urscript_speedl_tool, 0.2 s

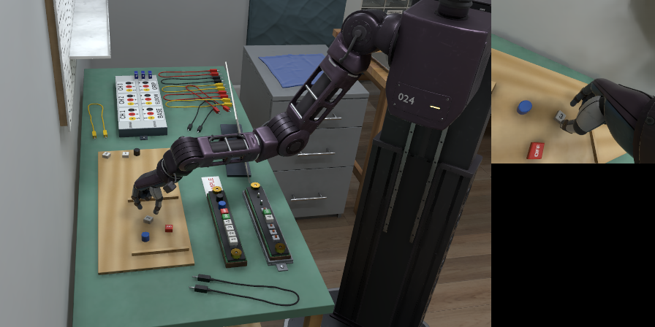R -179 846 1082, 0 100 0, -95 0 32, 18, tips 13 18 105, 13 61 105, 5 36 62, -8 33 56, -18 32 50. Base. Camera 896, 4 54 84, 100 -7 0

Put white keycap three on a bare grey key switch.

speedl(in_tool([-0.007, -0.004, 0.088, 0.00, 0.00, 0.04]), a=5)
rq_move(201)
set_thumb([0.000, 0.000, 0.000])
set_index([0.000, 0.000, 0.000])
set_middle([0.000, 0.000, 0.000])
set_ring([0.000, 0.000, 0.000])
set_little([0.000, 0.000, 0.000])
set_base([0.000, 0.000, 0.00])
